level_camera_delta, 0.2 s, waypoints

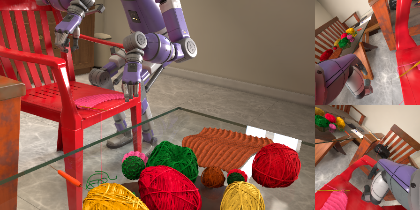R -302 215 1193, 0 100 0, -39 0 -92, 10, tips 17 29 106, 17 65 108, 7 43 74, -10 40 66. L -80 365 1150, 2 100 3, -3 -3 100, 5, tips 18 -33 106, 18 -62 108, 6 -44 74, -10 -40 66. Camera 836, 2 31 95, 100 -8 0

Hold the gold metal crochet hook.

R500500500500500500501t500500501i500500500m500500500r500500500 L505498497500502500501t500501500i499500500m500500500r500500500
